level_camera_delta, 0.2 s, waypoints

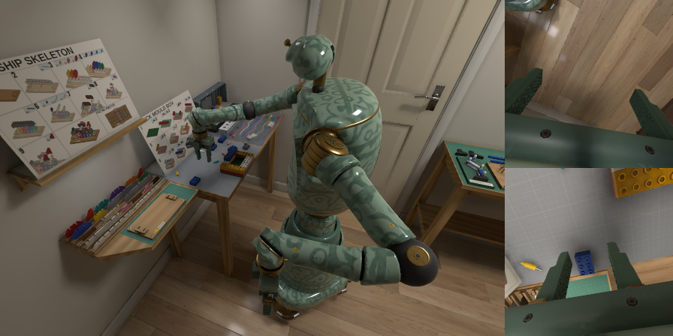R -230 683 966, 0 100 0, 93 0 -38, 46. L 46 709 352, 0 100 0, -10 0 -100, 110. Base. Camera 792, 0 61 79, 100 0 0

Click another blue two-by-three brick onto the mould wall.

R465517460500501501500 L500500500500500500500 B500500500
